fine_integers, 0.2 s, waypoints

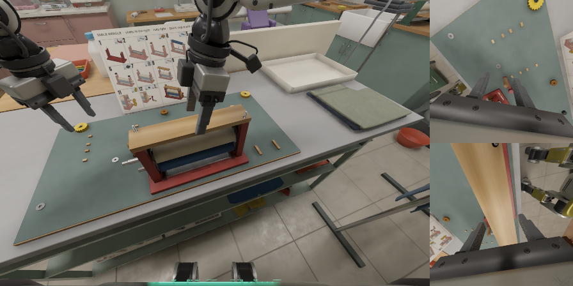R 386 44 1082, -9 25 -97, -94 -35 0, 72. L 411 337 1053, 0 0 -100, 93 -37 0, 50. Base. Head 0 50. Camera 117 0 1310, 64 0 -77, 0 -100 0
38557,4364,108165,-24399,16965,3234,7225,41119,33746,105346,26038,17575,11,5001,0,0,0,-12,8730

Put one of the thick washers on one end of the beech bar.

39539,-10638,110165,-25711,16144,1991,7225,39320,34948,93546,21466,22887,51,5001,-5,-6,-1,-106,8726
